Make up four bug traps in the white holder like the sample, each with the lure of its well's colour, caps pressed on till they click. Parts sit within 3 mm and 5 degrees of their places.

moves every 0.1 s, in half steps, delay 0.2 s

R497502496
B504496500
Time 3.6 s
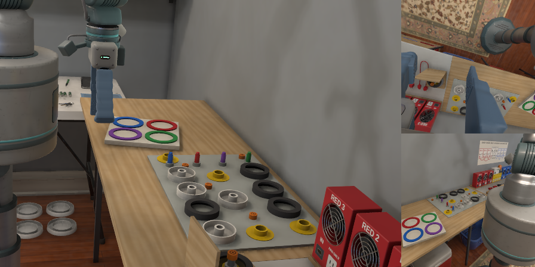C519 R456584511500600500471500596090e417449549

R501502496 B513487500
B524475500
B533466500
B537463500
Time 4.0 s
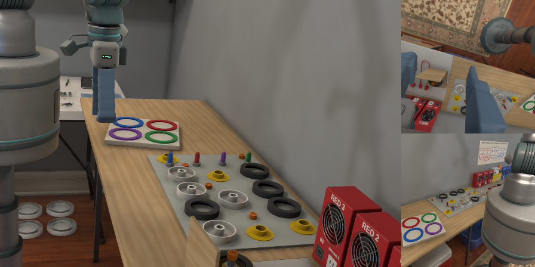C519 R463584506500600500471500596090e422450546

B534466499
B525475499
B513487500
hold
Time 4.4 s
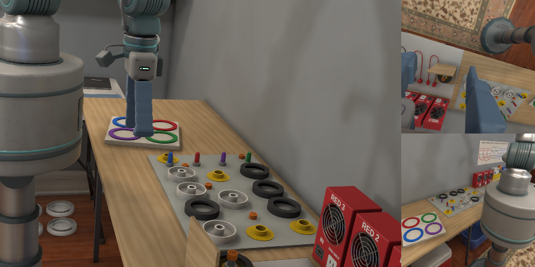C519 R479584498499600500471499596090e438449537

hold
hold
hold
R503506493
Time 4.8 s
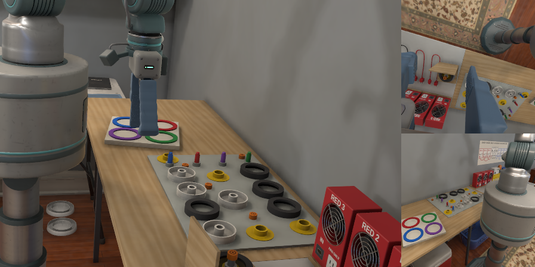C519 R478583498500600500471500596090e439449537

R497508496
R495518497e483494534
R499532496e483510534
R501548496e484524534
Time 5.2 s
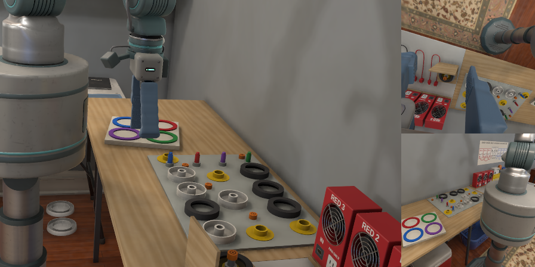C519 R479586498500600500471500596090e440450537

R501554496e488526529
R499560496e489528527
R499554496e488526529
R499548496e486524531
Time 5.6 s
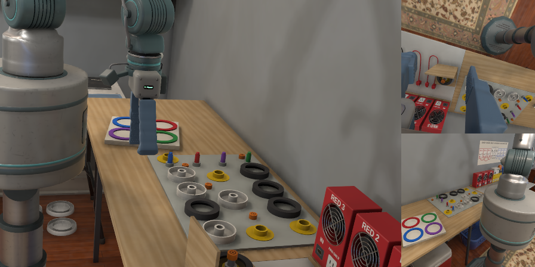C519 R479595498500600500471500596090e440460536

R500544498e484522534
R500546498e484522532
R499546496e486524531
R501548496e486524529
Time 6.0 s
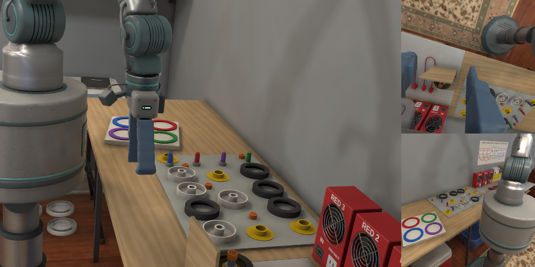C519 R479605498500600500471500596090e440469536

R501548496e486524529
R499548496e486524531
R499546496e484524532
R499546496e484524532
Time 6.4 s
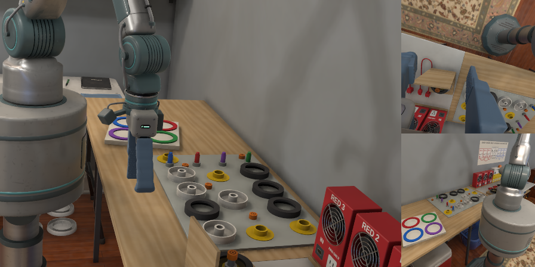C519 R479614498500600500471500596090e440478536

R499538496e481520535
R499526496e481508537
hold
hold
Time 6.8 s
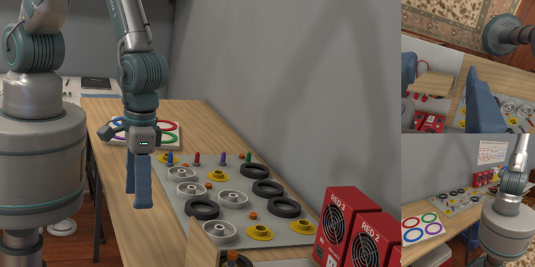C519 R479621498500600500471500596090e439486537

hold
hold
hold
R519504514500496500460
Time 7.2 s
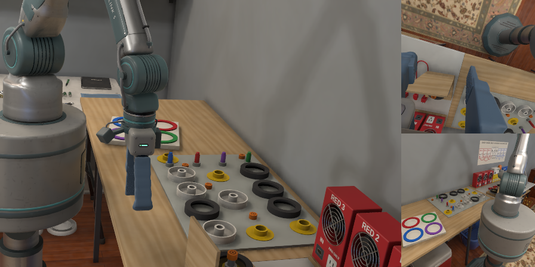C519 R479621498500600500471500596090e439486537

R541504532500490500460
R567504556500484500460
R582506569500480500460
R589506578502480500473
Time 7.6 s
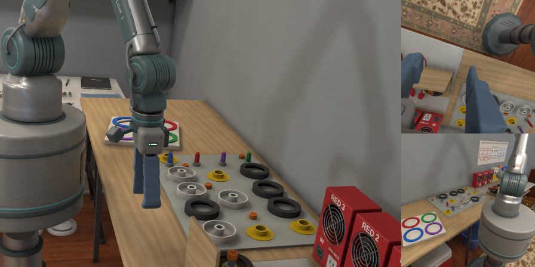C519 R486622504499600500465500594058e443487540

R589506578502480500500
R589506578502478498500
R589506578502478498500
R589508578502478498500
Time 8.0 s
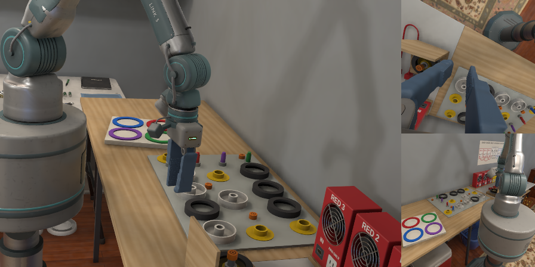C519 R506622522499600499450500587031e452489548

R589516576502478500500
R584532571502480500500
R574550562502484498500
R547578539502490498500
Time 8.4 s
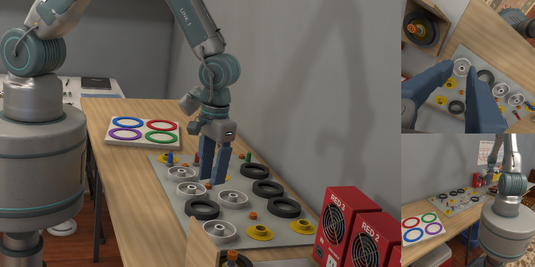C519 R521625536499600499439500580031e463494555

R522600516502494498500
R504610499
R501602496
R499572496
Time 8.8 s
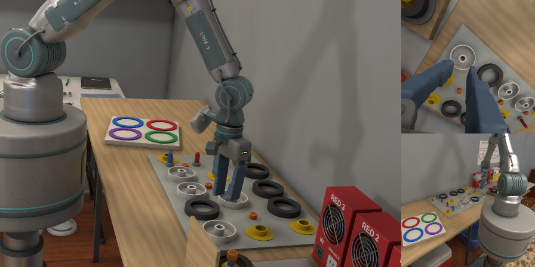C519 R527643542499600500435500576031e474505555

R500542498
R500516498
hold
hold
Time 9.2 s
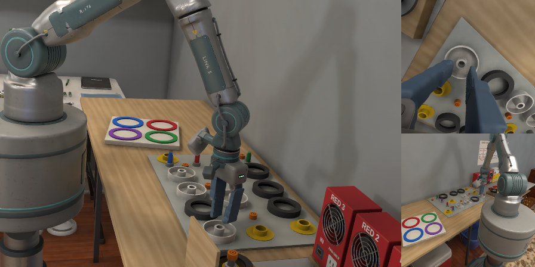C519 R527653542500600500435500576031e479511553

hold
hold
R501504494
R500504492
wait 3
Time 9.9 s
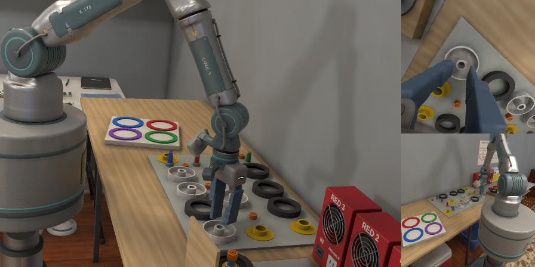C519 R527653541500600500435500576031e479511553

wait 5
R497514495
R494524491
R496534491
R499534494
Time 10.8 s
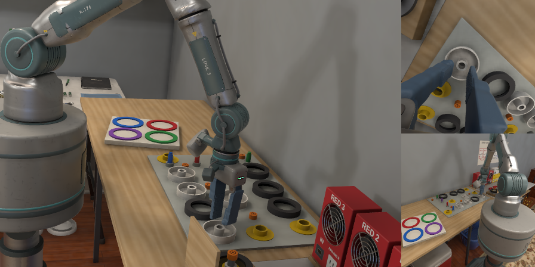C519 R527654541500600500435500576031e480512552

R500530498
R500522498
R500514498
R499510496
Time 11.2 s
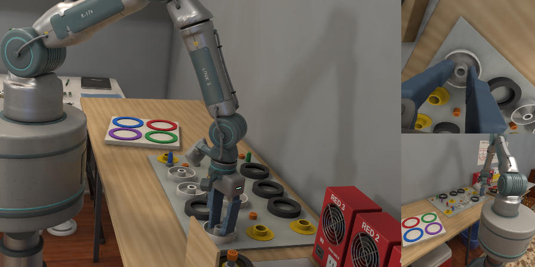C519 R527661540500600500435500576031e482516551

hold
hold
hold
R500502498500500500469
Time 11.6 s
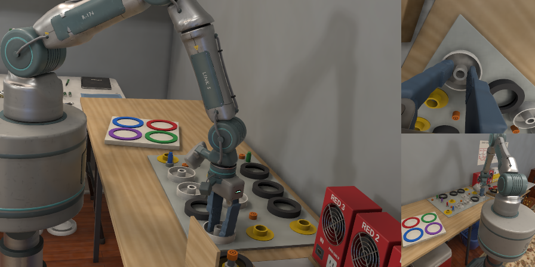C519 R527662540500600500435500576031e482517551

hold
hold
hold
hold
